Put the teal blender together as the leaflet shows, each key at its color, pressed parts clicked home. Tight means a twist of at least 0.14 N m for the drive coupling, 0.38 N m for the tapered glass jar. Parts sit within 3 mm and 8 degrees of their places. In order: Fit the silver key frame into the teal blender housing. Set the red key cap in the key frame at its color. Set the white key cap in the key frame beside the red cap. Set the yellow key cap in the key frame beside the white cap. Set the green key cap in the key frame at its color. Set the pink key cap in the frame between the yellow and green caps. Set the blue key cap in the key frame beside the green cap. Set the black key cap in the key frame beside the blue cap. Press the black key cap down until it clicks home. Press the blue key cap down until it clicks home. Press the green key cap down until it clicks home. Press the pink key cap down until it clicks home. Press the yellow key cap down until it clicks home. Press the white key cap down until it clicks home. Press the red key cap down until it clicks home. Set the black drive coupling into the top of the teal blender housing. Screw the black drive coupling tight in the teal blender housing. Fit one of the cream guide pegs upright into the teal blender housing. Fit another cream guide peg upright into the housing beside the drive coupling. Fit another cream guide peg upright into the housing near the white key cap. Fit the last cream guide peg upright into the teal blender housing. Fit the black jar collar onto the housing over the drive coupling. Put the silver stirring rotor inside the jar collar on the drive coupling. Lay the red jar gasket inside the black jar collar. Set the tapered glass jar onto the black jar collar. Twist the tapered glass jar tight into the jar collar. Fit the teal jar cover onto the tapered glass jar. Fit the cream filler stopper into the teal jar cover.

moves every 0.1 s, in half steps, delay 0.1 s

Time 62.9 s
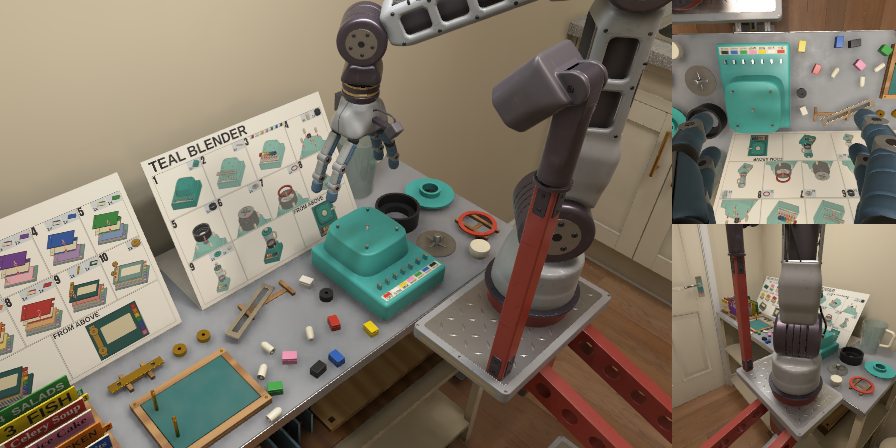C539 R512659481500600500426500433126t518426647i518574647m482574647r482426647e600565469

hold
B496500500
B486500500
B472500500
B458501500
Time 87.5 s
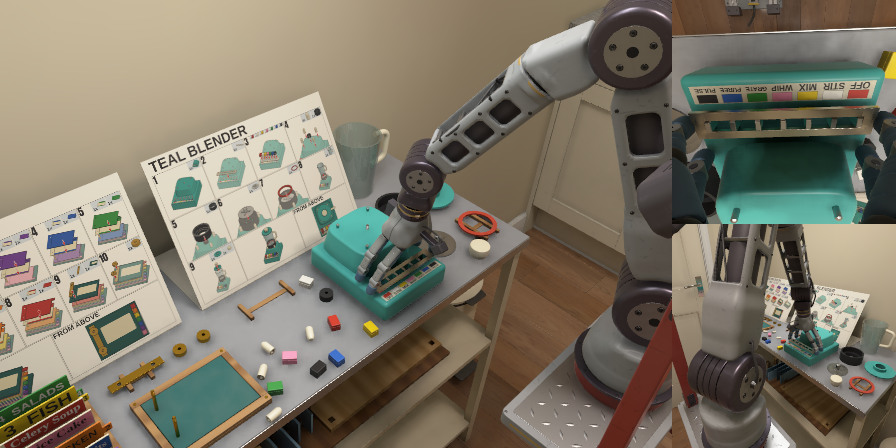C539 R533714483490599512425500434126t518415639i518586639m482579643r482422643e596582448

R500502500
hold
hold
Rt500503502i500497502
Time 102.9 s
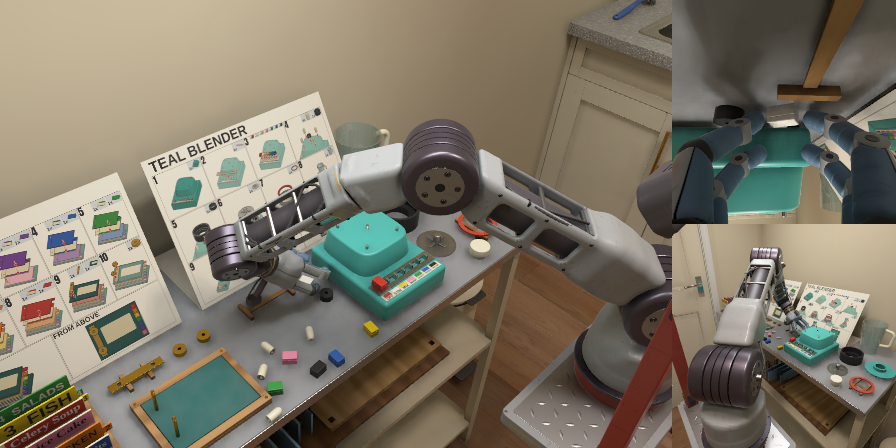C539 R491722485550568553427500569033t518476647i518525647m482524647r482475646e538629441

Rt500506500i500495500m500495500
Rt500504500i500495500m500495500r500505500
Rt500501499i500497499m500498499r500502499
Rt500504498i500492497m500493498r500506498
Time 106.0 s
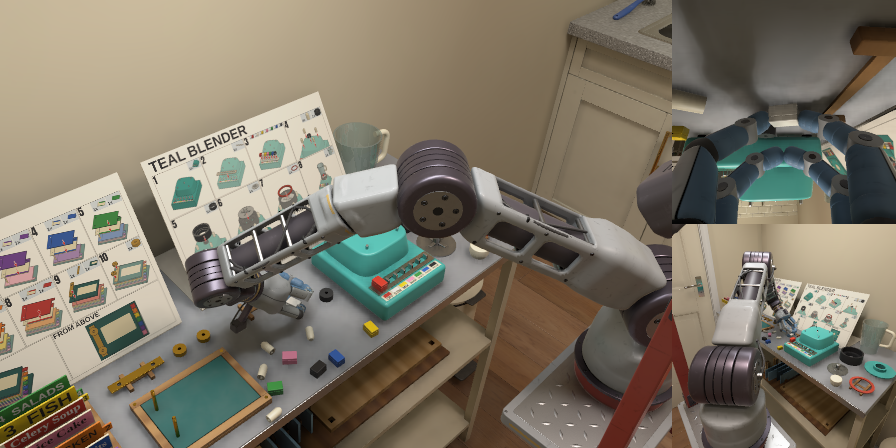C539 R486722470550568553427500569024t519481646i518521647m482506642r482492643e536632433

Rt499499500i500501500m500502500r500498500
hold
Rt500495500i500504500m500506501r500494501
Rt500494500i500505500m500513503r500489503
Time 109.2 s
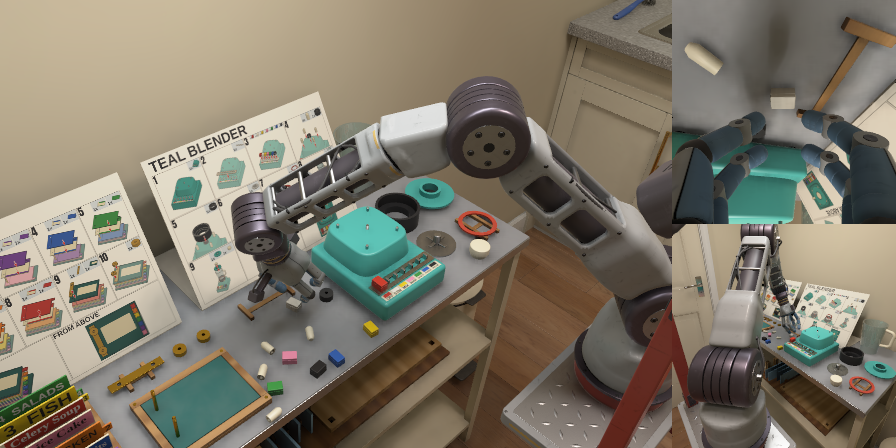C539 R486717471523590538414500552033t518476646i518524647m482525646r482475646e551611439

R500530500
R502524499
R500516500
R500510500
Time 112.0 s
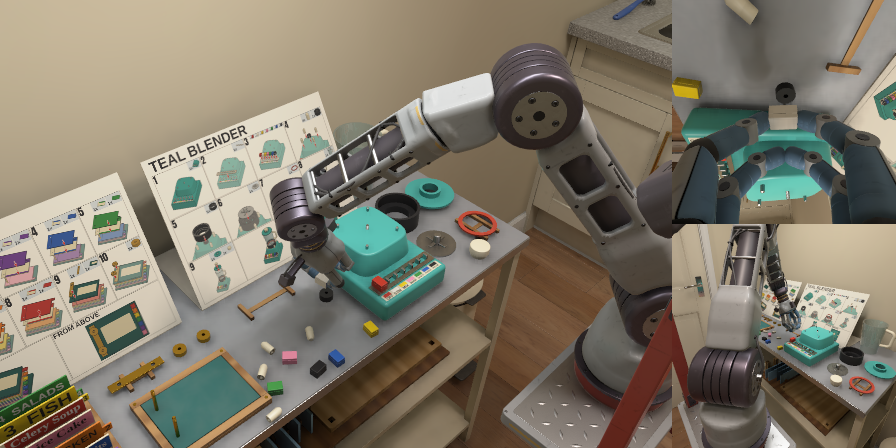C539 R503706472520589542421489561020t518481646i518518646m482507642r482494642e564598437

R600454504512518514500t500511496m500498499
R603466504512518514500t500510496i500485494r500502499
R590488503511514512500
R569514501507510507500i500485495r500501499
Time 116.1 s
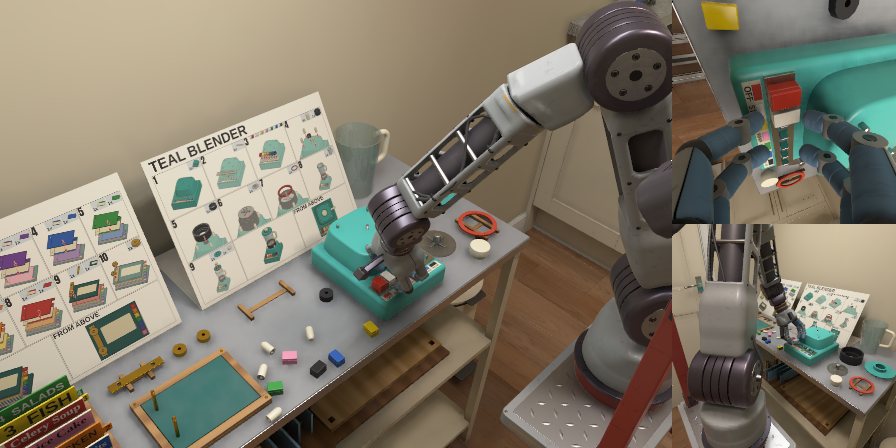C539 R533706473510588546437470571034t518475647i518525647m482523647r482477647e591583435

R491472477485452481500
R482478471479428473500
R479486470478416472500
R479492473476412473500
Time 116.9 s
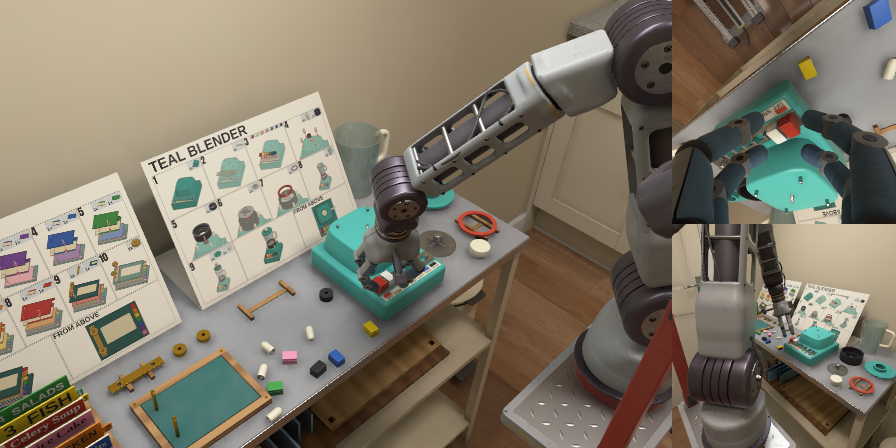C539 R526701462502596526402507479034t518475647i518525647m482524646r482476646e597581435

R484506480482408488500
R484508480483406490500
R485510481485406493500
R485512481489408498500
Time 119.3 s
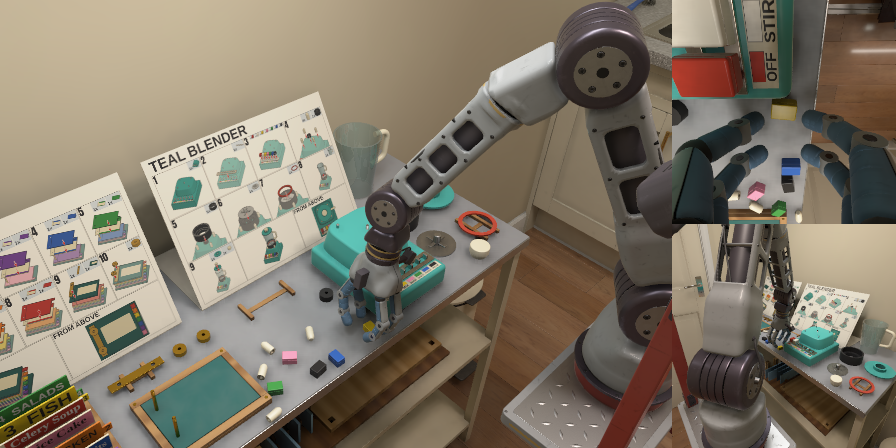C539 R517722450486598487567500426034t518475647i518525647m482524646r482476646e583587443

R500516500
R500510500
hold
R500502500
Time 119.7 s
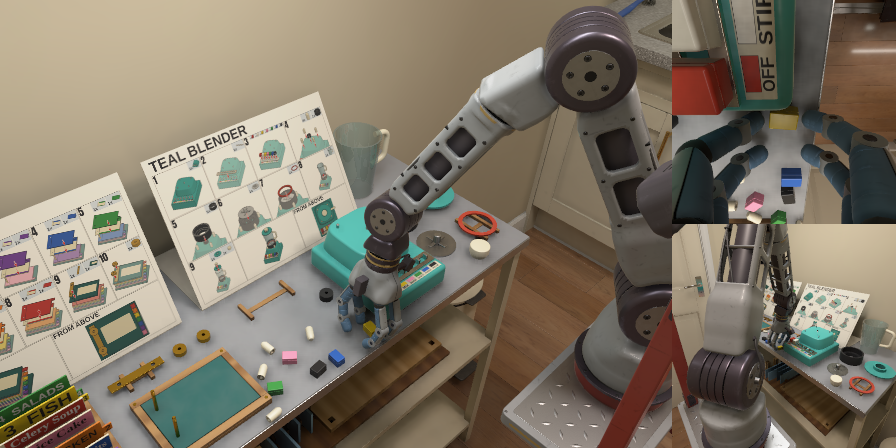C539 R517724450485598487567500426034t518475647i518525647m482524646r482476646e581588443

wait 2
Rt500502500i500497500m500499500r500501500
Rt500505500i500494500m500495500r500505500
Rt500505500
Rt500505500i500494500m500496500r500505500
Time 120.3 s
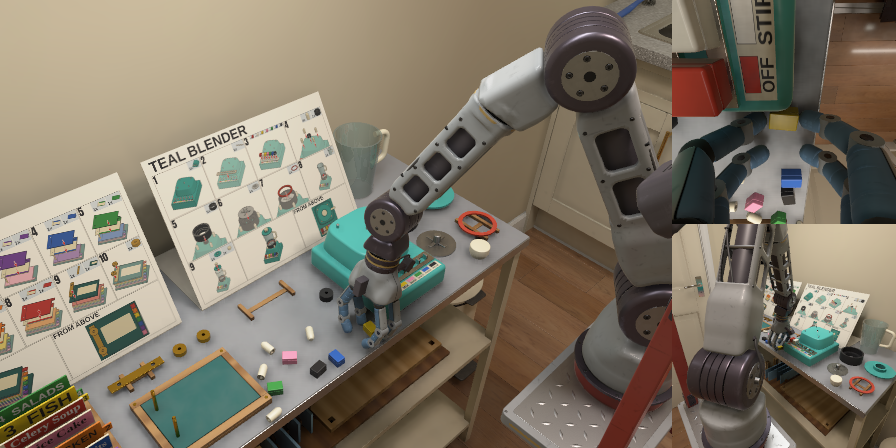C539 R517725450485598487567500426027t518478647i518521647m482522646r482478646e581588444

Rt500505500m500496500r500504500
Rt500506498i500489496m500492497r500508497
Rt500513495i500479491m500483493r500517493
Rt500516493i500474488m500479491r500520491
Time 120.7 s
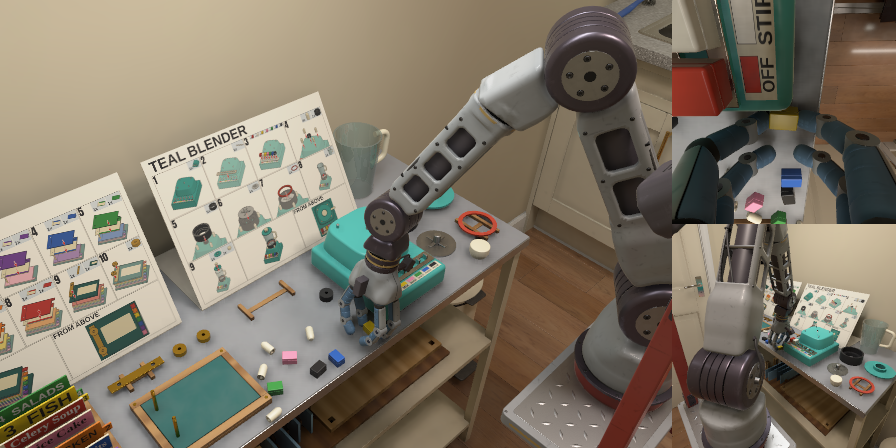C539 R517725450485598487567500426021t518481647i518518647m482511643r482489644e581588444

Ri500477490m500486494r500514494
Rt500517493i500476490
Rt500516494i500477491m500493497r500508497
Rt500515495i500479492m500494498r500507498
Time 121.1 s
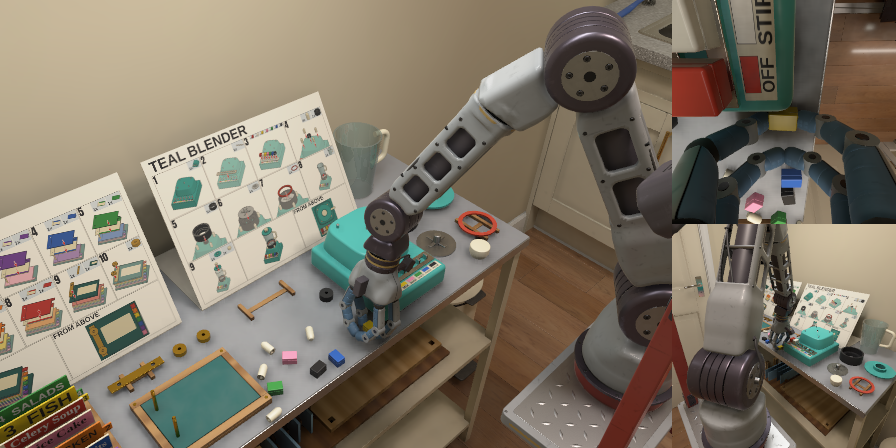C539 R517725450485598487567500426020t518481646i518518646m482506641r482494642e581588444

Rt500514495m500495498r500506498
R500496500t500512495i500481493m500496499r500504499
R500482500500502500500t500511496i500484495m500498500r500501500
R500466500499508498500t500510496i500486495m500500501r500499500
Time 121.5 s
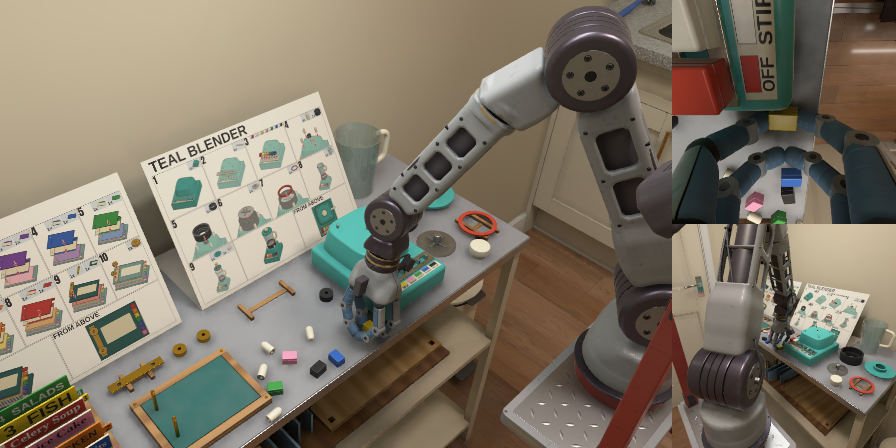C539 R517723450485598487567500426021t518481647i518518647m482507643r482494643e582587443

R501454502499534496500t500509497i500487496m500501500r500499500
R502446503502560492500t500507497i500488496m500502500r500498500
R505446507502576492500t500507498i500489497m500503501r500498501
R507450510503586493500m500502501
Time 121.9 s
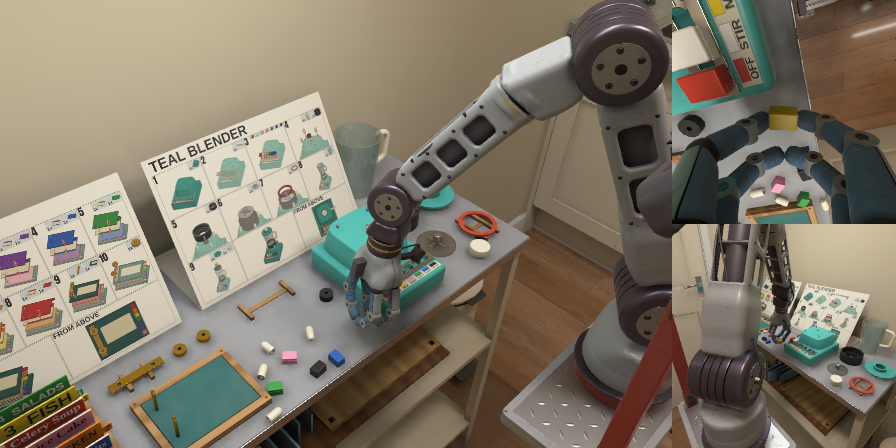C539 R518714451486599492542498409021t518481647i518518647m482508643r482492643e588584441

R509456513504590495500t500510497i500485495m500498499r500502499
R513460515502594496500
R515466521502596499500i500487495m500498499r500501499
R517468525504598502500t500508497i500488496m500501501r500499501
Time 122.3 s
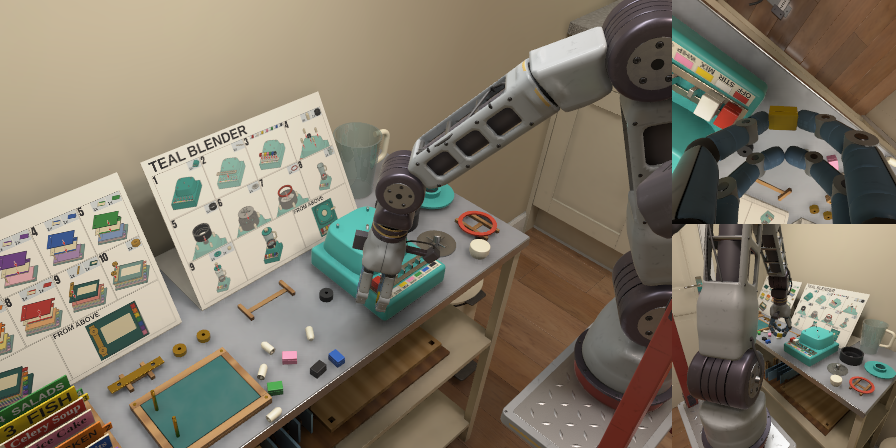C539 R521703455488599504467500406021t518481647i518518647m482508643r482493643e598580437

R519476528506598505500r500498501
R523482530506598508500i500489496
R524488532505600511500m500501500
R526492533505600514500t500507497m500501500
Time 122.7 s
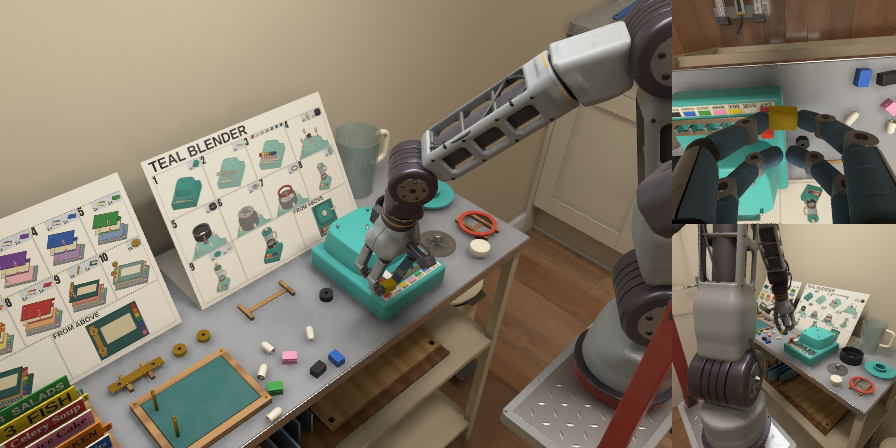C539 R525699461489598515417500444021t518481647i518518647m482509644r482491643e602579436

R525498536507598517500
R527502539509596520500t500508497i500488496m500499500r500501500
R529506538509594523500t500511496i500484494m500495498r500504498
R529510538507588524500t500513495i500482493m500493497r500507497
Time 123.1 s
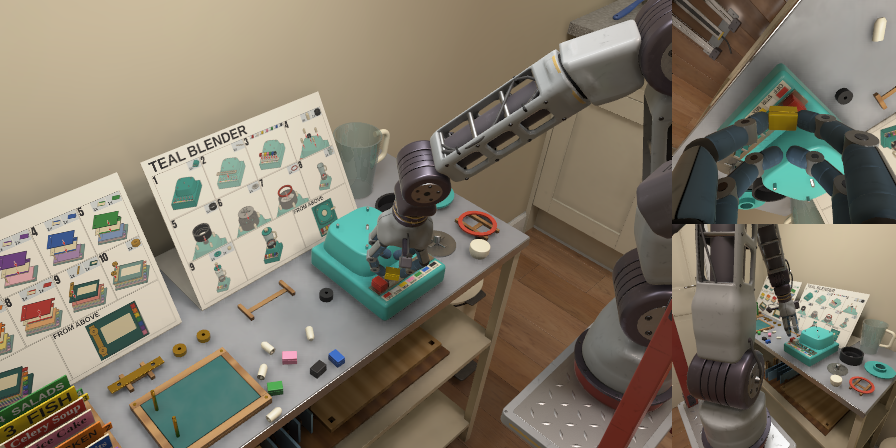C539 R531699471492595529403486520021t518481646i518518647m482508643r482492643e606578436

R525516536506574523500
R522520531505558518500t500512496m500497499r500504499
R516518520504538512500i500483494r500503499
R508512511503522508500
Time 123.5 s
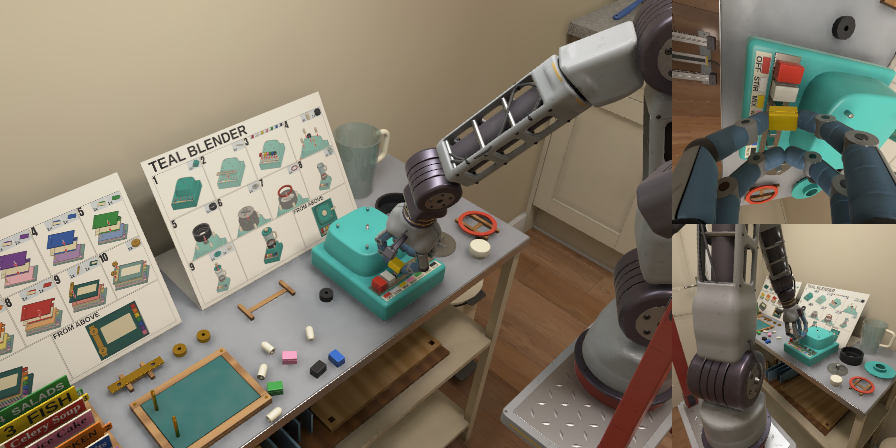C539 R536703477493593535422473557021t518481646i518518647m482507643r482494643e605578437

R502506503502510503500t500511496i500484494m500498499r500502499
Rt500510497i500485495m500499500r500501500
Ri500486495m500500499r500499500
Rt501509497m500501500
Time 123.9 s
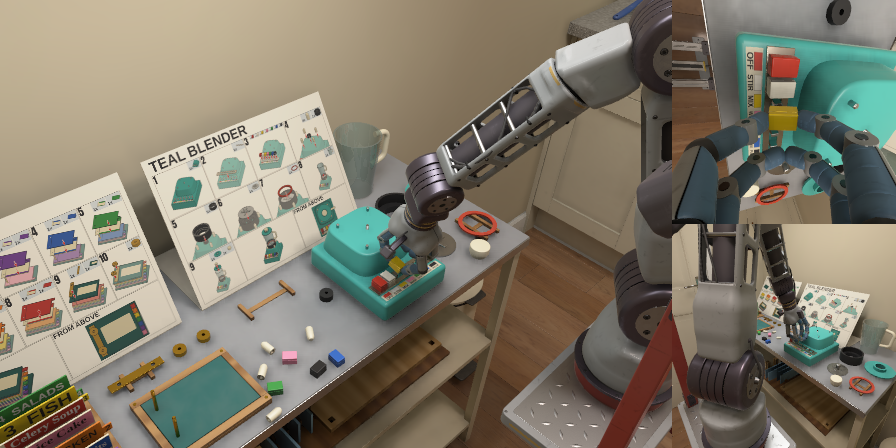C539 R536704478493593537427471561021t518481647i518518647m482507643r482493643e604578438

Rt501508497i500488496m500501500r500498500
R503504501498504501500m500501501
R503510501498508504500t500509497i500487496m500499500r500501500
R503512501498508504500t500511496i500485494m500498499r500503499
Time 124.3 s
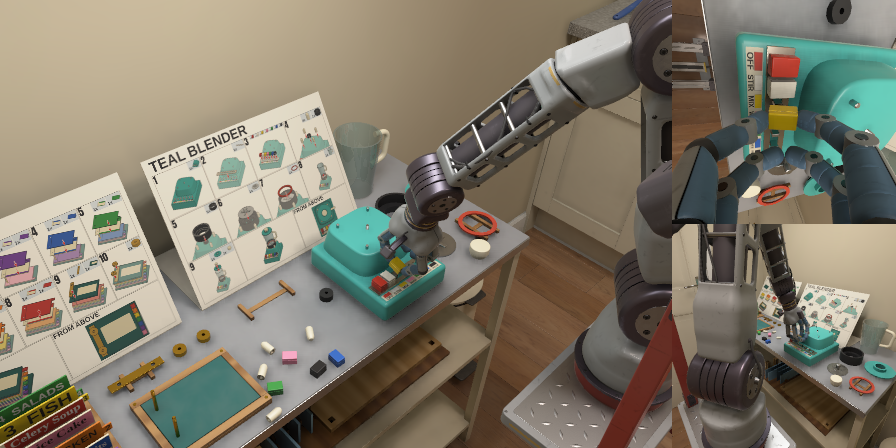C539 R537704478493593536428470563021t519481647i518518647m482508643r482492643e604578438

R500510500499508503500m500497499
R500510500i500485495
R500510500t500510497i500486495m500499500r500501500
R502510499
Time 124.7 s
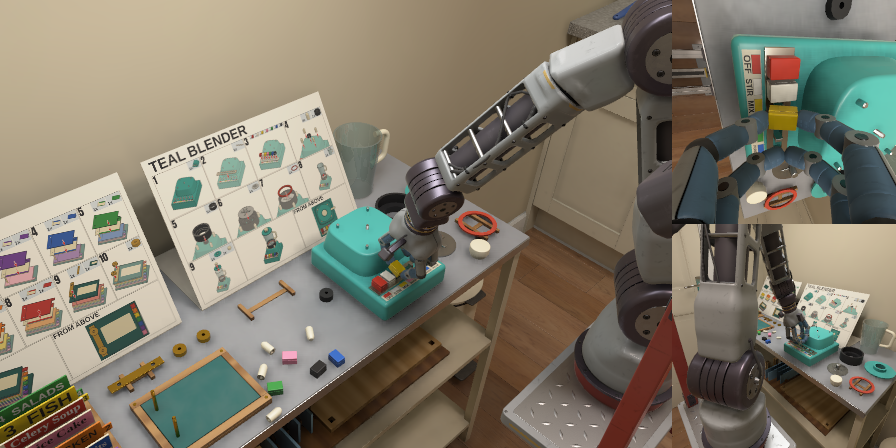C539 R537707478493593536432469566021t519481647i518518647m482507643r482493643e602579438

R500510500i500487496r500500501
R500510500t499509497i500488496m500501500r500499500
R500508500t499508497i500489496m500502500r500498500
R500506500t500507498i500490497m500503501r500497501
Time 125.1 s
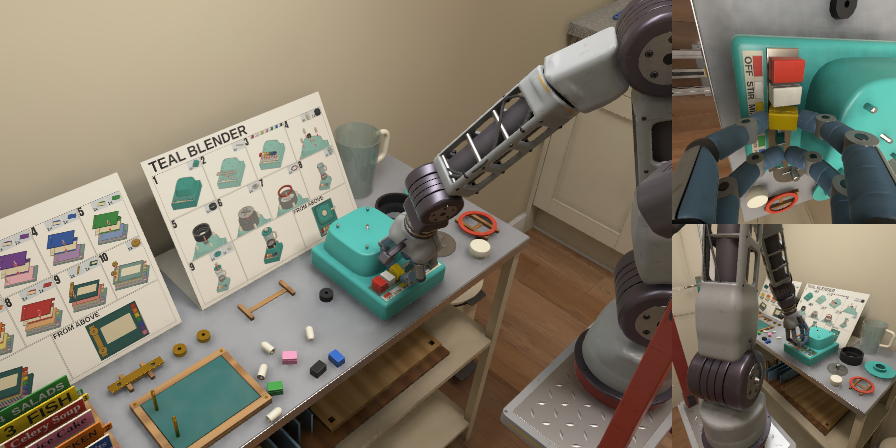C539 R537709478493593536432469566021t518481647i518518647m482508643r482492643e600580439

R500506500i500491497m500503501
Rt500508497i500488496m500500501r500500501
Rm500499500r500501499
Ri500488496r500501499
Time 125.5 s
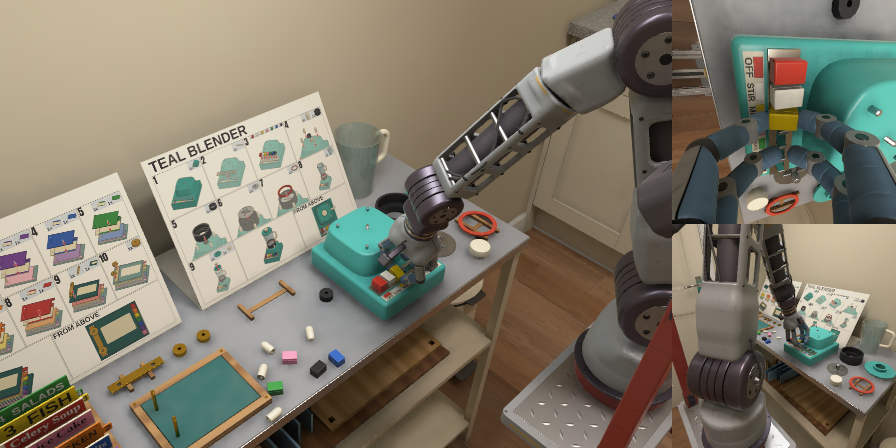C539 R537710478493593536432469566021t518481647i518519647m482510644r482490644e600580439

Rt500507498m500500499
Rt500505498i500492497m500501500
Rt500502499i500497499m500501500
Rt500499500i500501500
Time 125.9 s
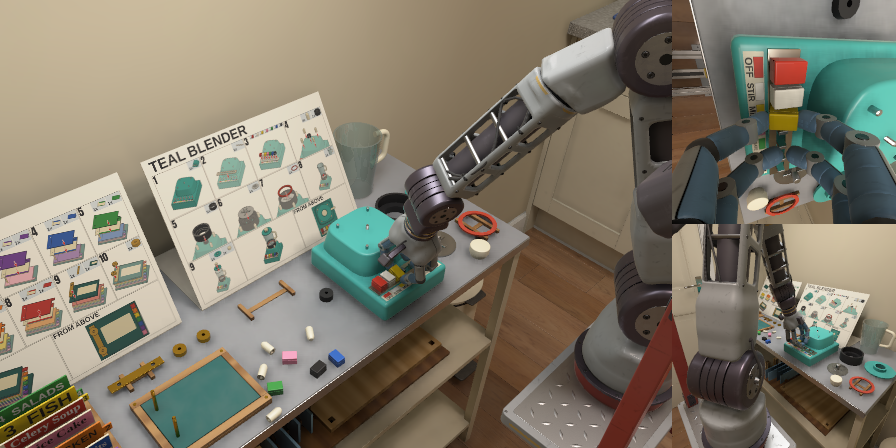C539 R537710478493593536432469566022t518481647i518519647m482510644r482491643e600580439

Rr500499500
Rt500499500m500501500r500498500
Rt500499500i500501500m500502501
Rt500497500i500503500m500504501r500496501
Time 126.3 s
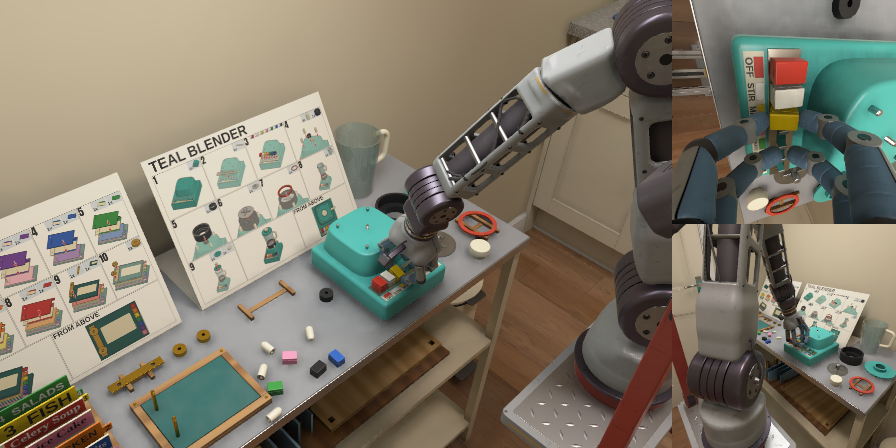C539 R537710478493593536432469566025t518479647i518521647m482510644r482490643e600580439

Rt500495500i500506500m500510502r500490502
Ri500504499m500511501r500489502
Rt500499500m500509501r500491502
Rm500506501r500494502
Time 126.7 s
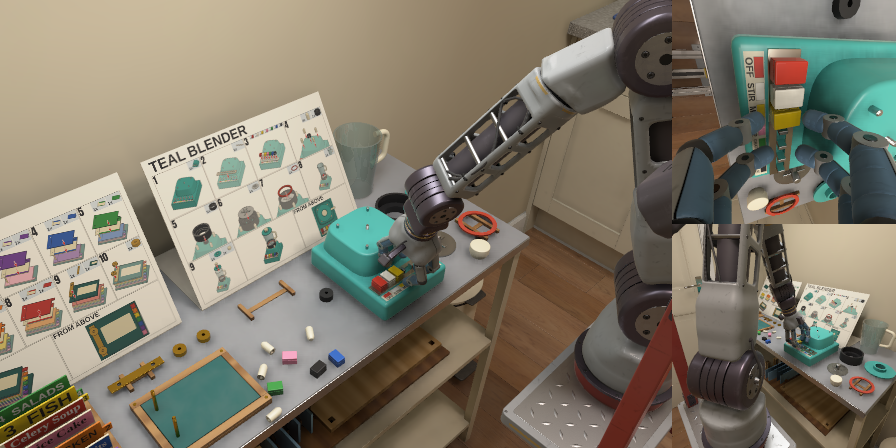C539 R537710478493593536432469566034t518475647i518525647m482520645r482480645e600580439

Ri500499500r500496501
Ri500499500
R503492498
R504482495
R504480495
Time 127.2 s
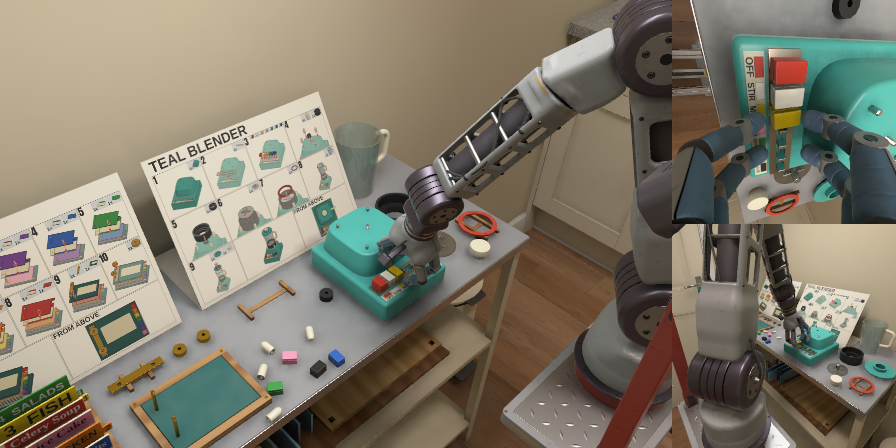C539 R537708478493593536432469566033t518476647i518524646m482524646r482476647e602579438

R502484496
hold
R500498500
hold
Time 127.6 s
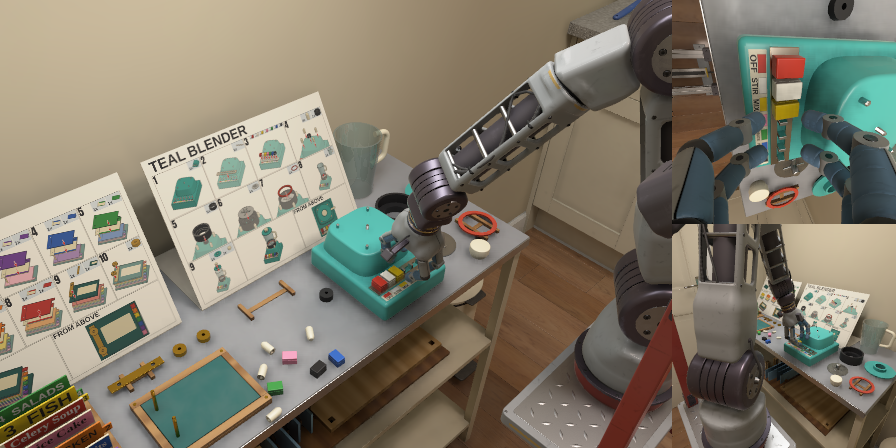C539 R538706477493593536432469566032t518476647i518524646m482524646r482475647e604579438

hold
R499486498t500502500i500499500m500499500r500502500
R492472491498502501500
R467474467496506501500t500506498i500492498m500492498r500509498
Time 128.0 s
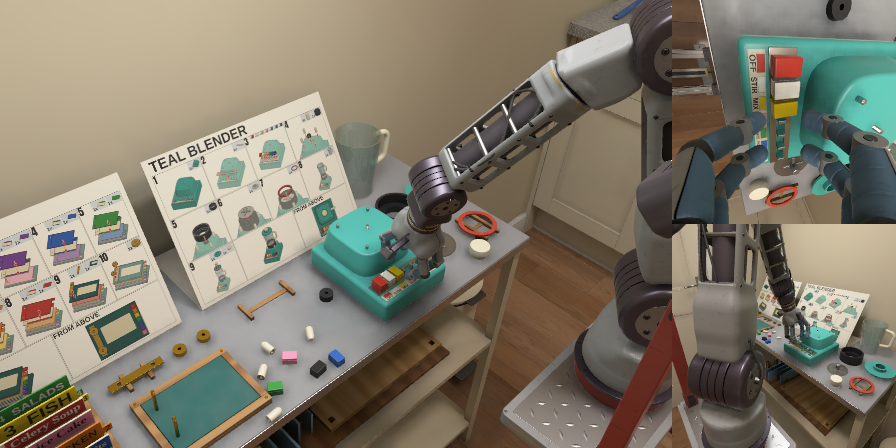C539 R537703476493593536432469567030t518477647i518524646m482524646r482477647e606578437

R440488442492510498500t500502500i500499500m500499500r500501500
R424500426491514497500t500502500i500498500m500499500r500502500
R421504421488516496500t500507498i500491497m500491497r500509497
R421510421485518496500t500499501i500500501m500500501r500499501
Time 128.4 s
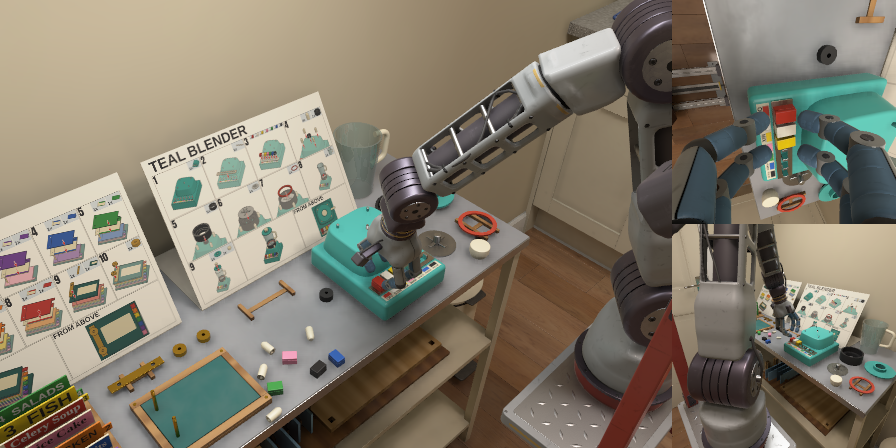C539 R525702464497595531437474574024t518480646i518520646m482521646r482480646e599580435

R420512424483520497500t500497501r500497501
R420514424485522496500i500505502
R422516423485524496500
R421520421484522494500
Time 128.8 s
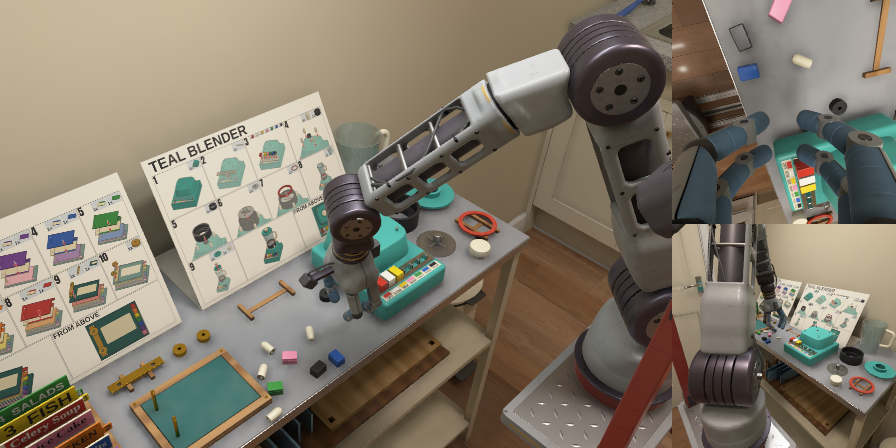C539 R508704446505598520449485585025t518479647i518520647m482520647r482480646e583586432

R422520423485520493500
R424524426488520494500
R429528430489518495500
R440532442491512497500
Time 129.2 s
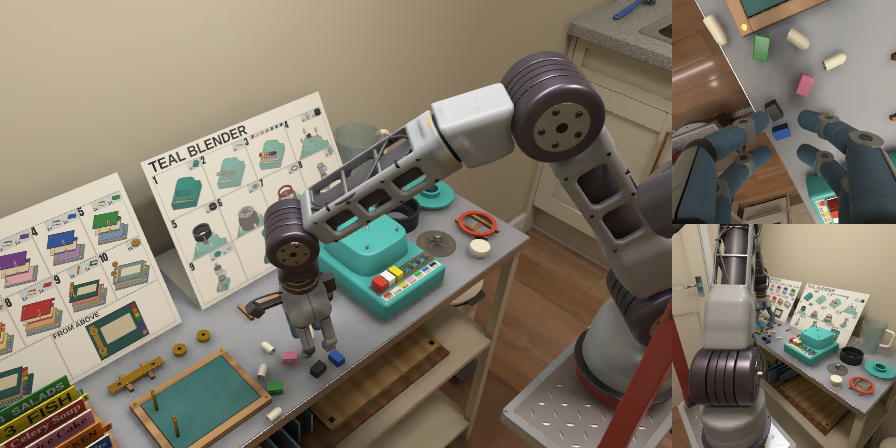C539 R490710428513599509464497593026t518479647i518521647m482520647r482479646e563600426

R455532456494508499500
R472526473497506499500
R485520486497504499500
R495510496
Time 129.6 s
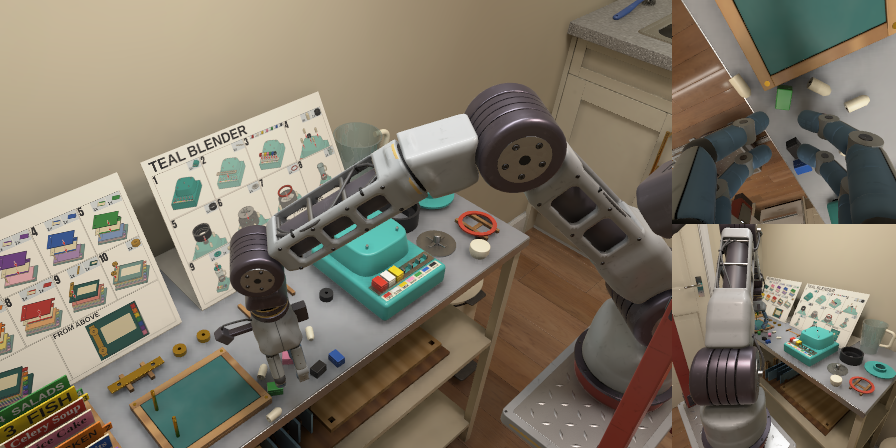C539 R483715421515599505468500595026t518479647i518521647m482520647r482479646e555606424

hold
hold
R500506500
R498514501
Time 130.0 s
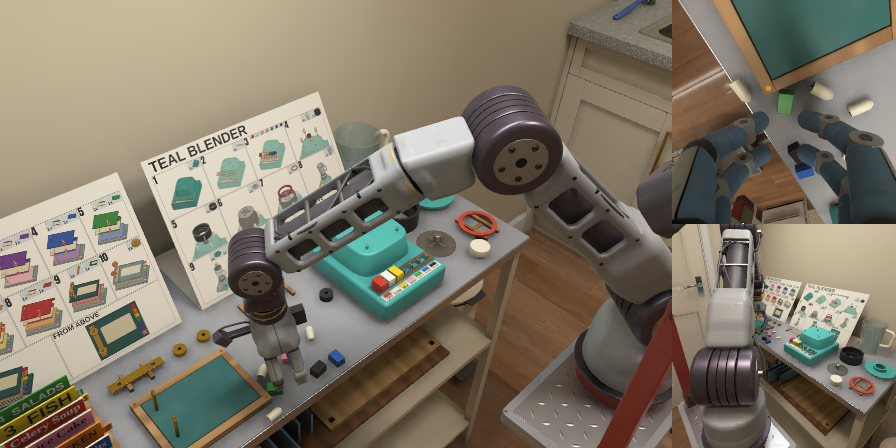C539 R483716421514599505468500595026t518479647i518521647m482520647r482479646e555607424

R497526502
R498532501
R500530500
R500524500
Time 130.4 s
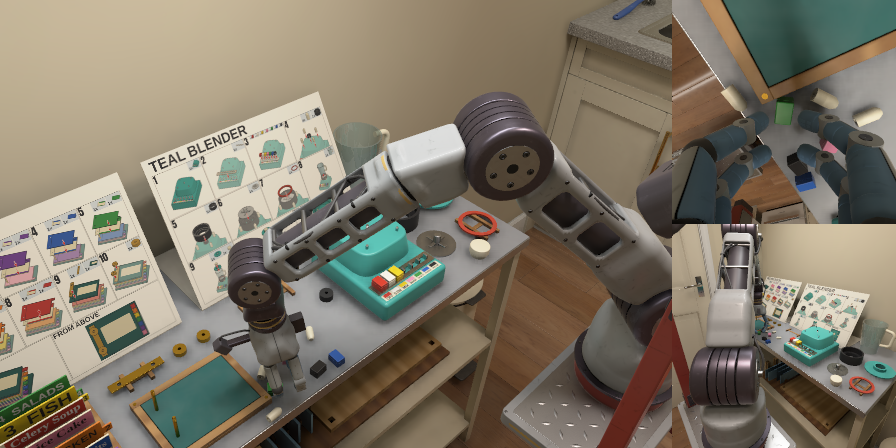C539 R482722421514599505468500595026t518479647i518521647m482520647r482479646e552609424

R500518500
R500510500
R500504500
hold
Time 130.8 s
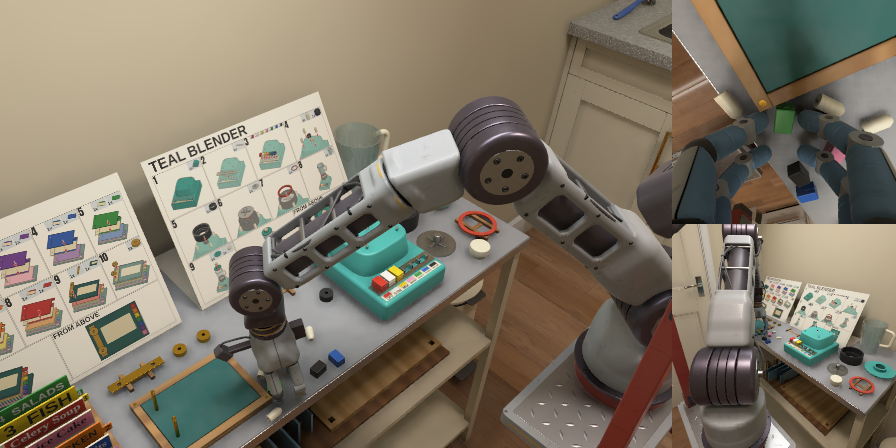C539 R482724421514599505468500595026t518479647i518521647m482520647r482479646e551610424

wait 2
Rt500504500i500496500m500496500r500503500
Rt500506500i500495500m500495500r500505500
Ri500495500m500495500
Rt500505500i500495500m500495500r500505500
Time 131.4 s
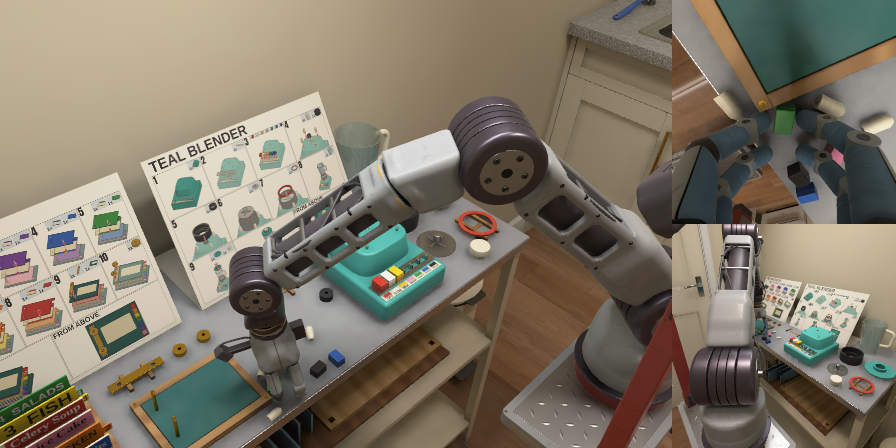C539 R482724421514599505468500595018t518484647i518517647m482517647r482482646e551610424

Rt500501499i500498499m500498499r500501499
Rt500508497i500489496m500490496r500510497
Rt500514494i500480491m500482492r500518492
Rt500518492i500475488m500478489r500522489
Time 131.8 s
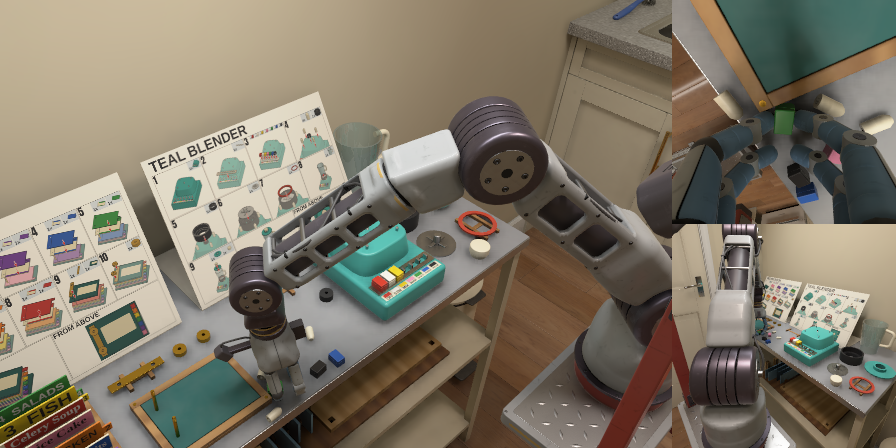C539 R482724421514599505468500595013t518486646i518515646m482509644r482490645e552610424

Ri500475488m500485492r500515492
Rt500517492m500485493r500515493
Ri500476489m500486493r500514493
Rt500516493i500477490m500487494r500513494
Ri500478490m500488494r500512494
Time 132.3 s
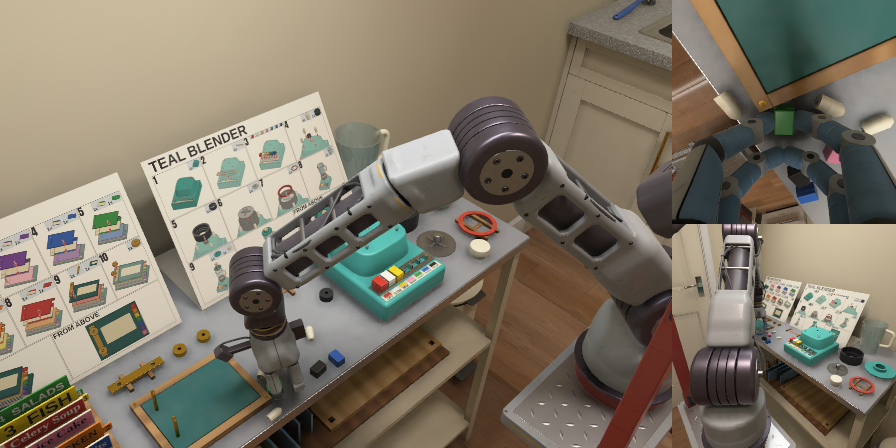C539 R482724421514599505468500595012t518487646i518514646m482505643r482494643e551610424

R500492500500502500500t501515494i500479491m500489495r500511495
R501476502t501514494m500490495
R515460514500506500500i500480491r500510495
R538448537500514500500t500513495i500481492m500491496r500509496
R557446558499524503500i500482492m500492496r500508496
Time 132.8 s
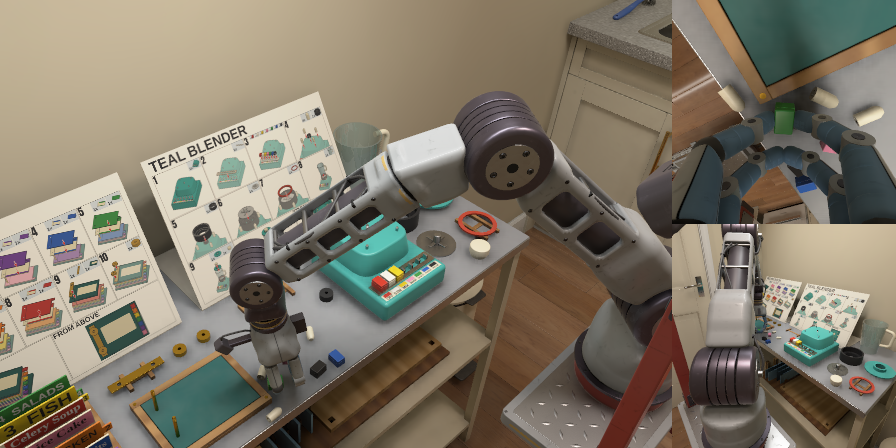C539 R483720422514599504470500596012t519486646i518515646m482505643r482494643e554608425

R568456567499530503500t500512495i500482493
R573464571500534500500i500483493m500493497r500507497
R575468572500538500500t500511495i500484494m500494497
R576472574500540500500i500485494r500506498
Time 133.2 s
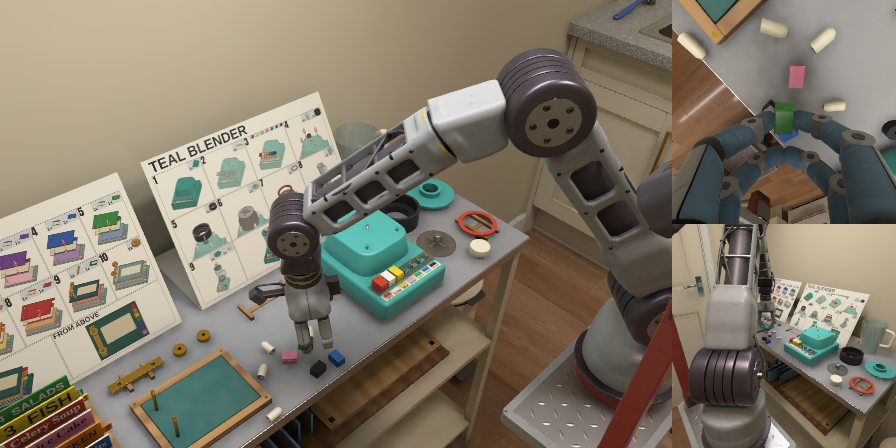C539 R497710436513599501491500600012t519486647i518515646m482505643r482493643e567596432

R577476573500542500500m500495498
R576478574500542500500t500510496
R576478574499542498500r500506497
R576482574501542497500
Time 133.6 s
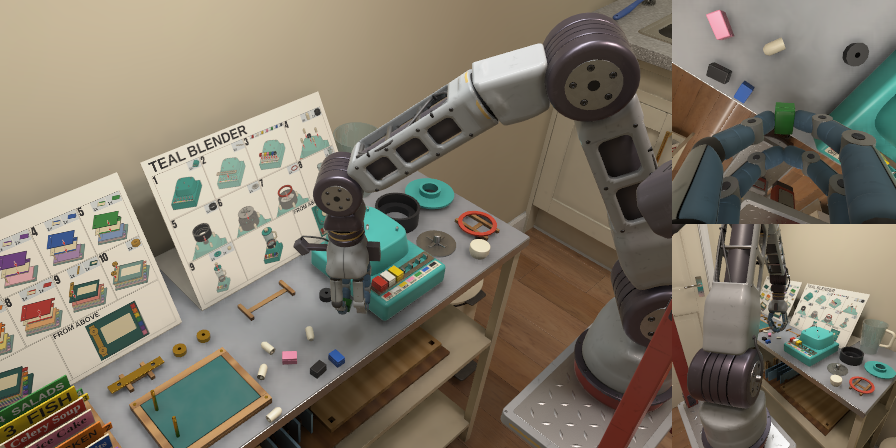C539 R514705451512599497522501598012t519486646i518515646m482505643r482493644e581587439

R579484575501542497500
R579488575501538497500i501486495m500495498r500505498
R576492574501534497500
R567498565501526497500
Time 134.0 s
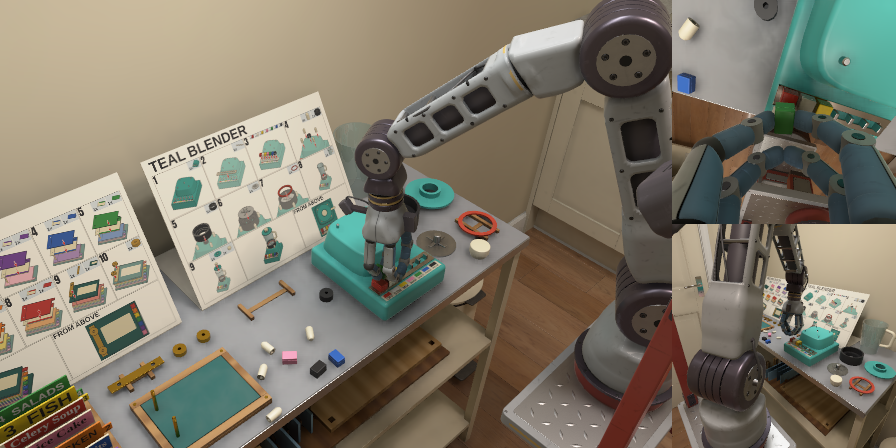C539 R530701467511599492550501586012t519486647i518515646m482506644r482493644e593583445

R556506553501520497500t500509496i501486495r500504498
R539514539501514497500i501486495m500496498
R523514523i501486495
R510510510500502500500i501486494
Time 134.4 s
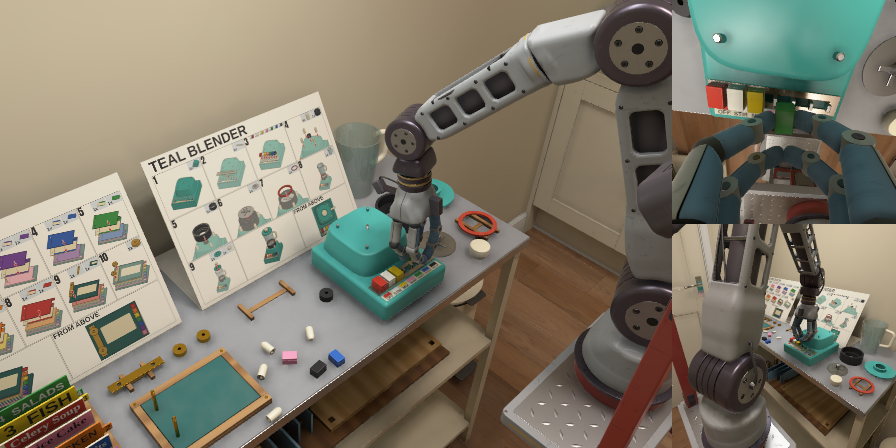C539 R542702479511599490564501577012t519486646i518515647m482506644r482493644e599581449

Ri501485494m500495498r500505498
R501502502
R500500500502500499500t500511496i501484494m500494497r500506497
R500500500i501484494
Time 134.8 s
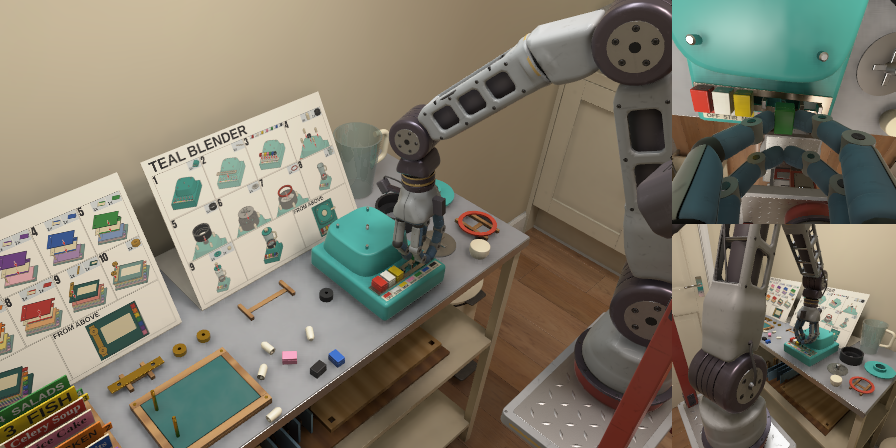C539 R544704481511599490565500576012t519486646i518515647m482506644r482493644e599582449

Ri501484494
R500502500500502500500i501485494
R501506497t500510496i501485494m500495498r500505498
R499510496500504500500i502486494m500496498
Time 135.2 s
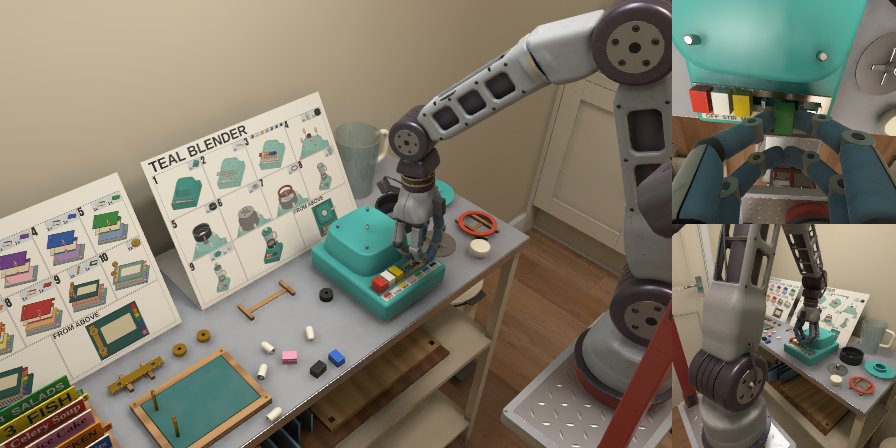C539 R544704481511599490565500576012t519486647i518515647m482505643r482493643e598582449

R499510496500504500500t499509496i502486495r500504498
R499510498i502487495
R499510498i502487495
R500510500i502486494
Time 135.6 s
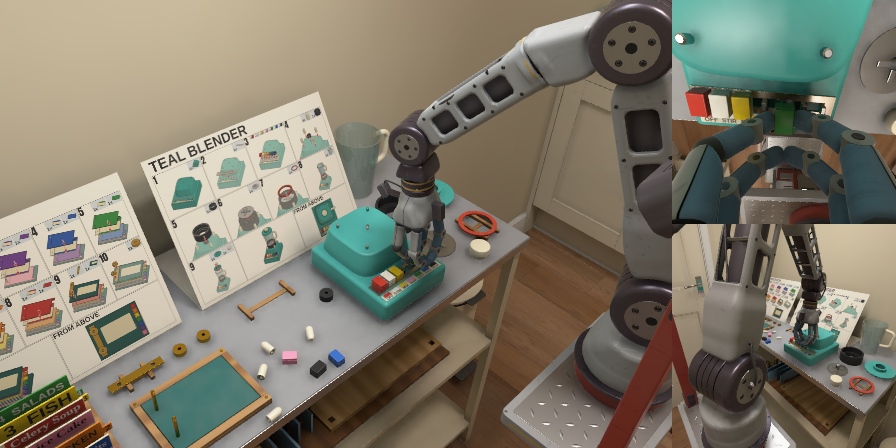C539 R544706480511599490567500575012t518486647i518515647m482506643r482493643e597582450

R500510500t501510496i502485494m500495498r500505498
R500510500t501511496i502485494m500494498r500506498
R500508500i502484493m500494497r500506497
R500506500i502485494
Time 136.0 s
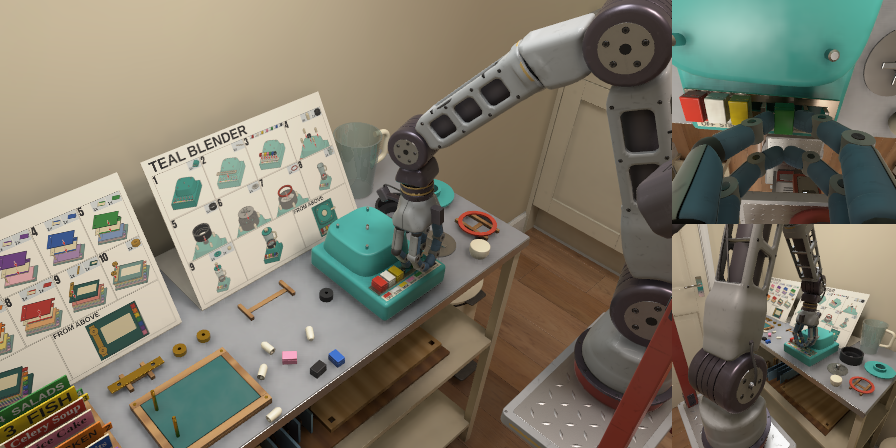C539 R544708480511599490567500575012t518486647i518515646m482505644r482493644e596583451

R500506500t500510496i502485495m500495498r500505498
Ri502486495m500496498
R500502500i502487495r500504498
Rt500509497i502487495m500497499
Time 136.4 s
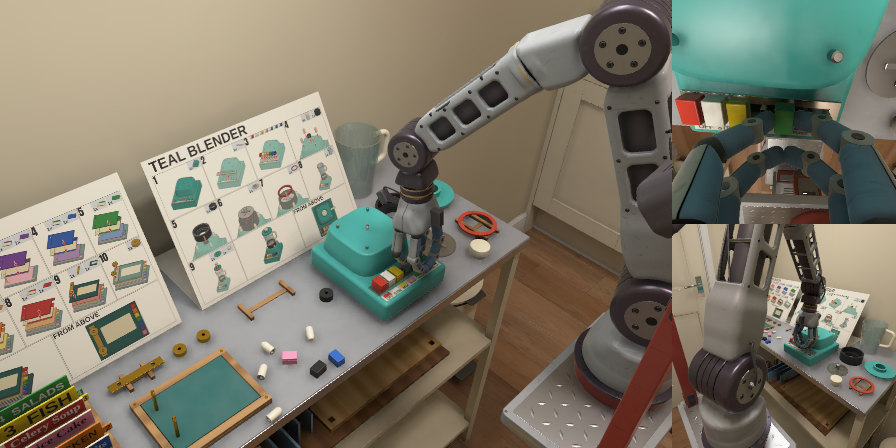C539 R544709480511599490567500575012t518486647i518515647m482505643r482493644e596583451

Ri502487495r500503499
Ri502488495
Rt500504498i501494498m500498499r500502499
Rt500500499i500499500m500500499r500501500
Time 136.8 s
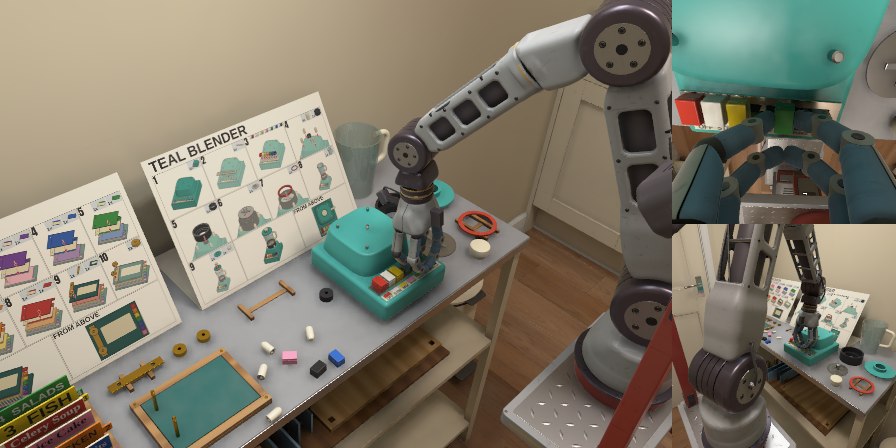C539 R544709480511599490567500575013t518486647i518515647m482506644r482493644e596583451

Rt500499500i500501500m500501500r500499500
Rt500499500
Rt500499500m500501500
Rt500498500i500501500r500499500
